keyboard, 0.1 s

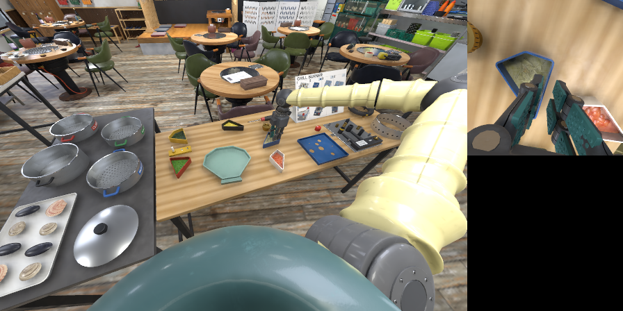R 242 603 683, 0 100 0, 37 0 -93, 18. Camera 684, 0 75 66, 100 0 0

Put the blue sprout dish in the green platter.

> d1 f3 s1
